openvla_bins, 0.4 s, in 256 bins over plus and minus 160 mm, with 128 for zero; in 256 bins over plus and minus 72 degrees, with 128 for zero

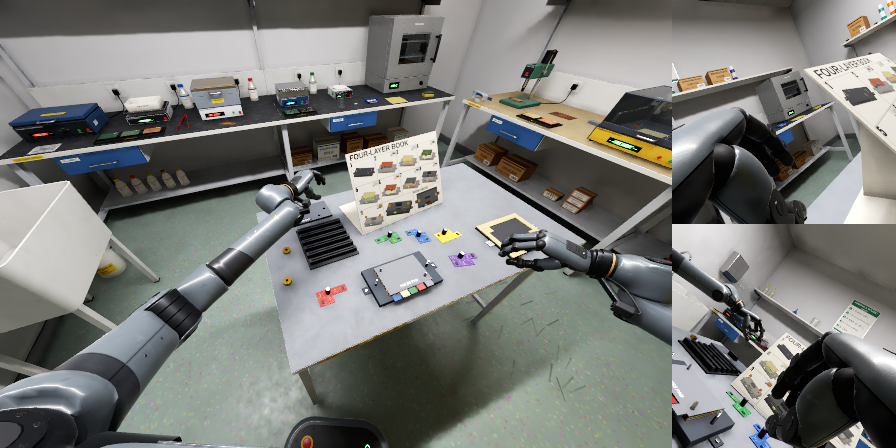R 441 83 571, -51 27 82, -60 -79 -12, 15, tips 17 31 124, 25 62 124, 6 62 124, -13 40 67. L -59 -124 798, 45 22 87, -15 97 -17, 36, tips 17 -21 123, 26 -73 125, 6 -73 124, -13 -40 67. Base. Head 3 45. Camera 632, 0 -71 -70

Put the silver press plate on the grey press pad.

128 128 128 128 128 128 40 128 128 128 128 128 128 128 128 128 128 128 128 104 142 159 96 124 99 96 128 128 128 128 128 128 128 128 128 128 128 128 128 128 128 128 128
